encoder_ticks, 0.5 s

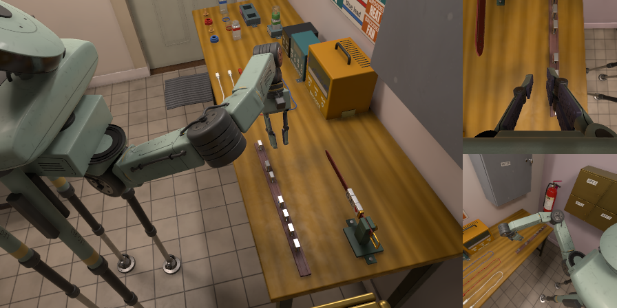R joints 16 121 -94 100 -73 107 152, 660 187 945, 14 -45 -88, -95 -30 0, 25. Torso joints 598. Base. Camera 657 -500 1662, -14 65 -75, 99 11 -9
2228,3420,976,3182,1214,3261,3781,25,598,0,0,2048

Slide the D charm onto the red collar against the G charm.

2128,3402,953,3220,1251,3245,3915,25,598,0,0,2048
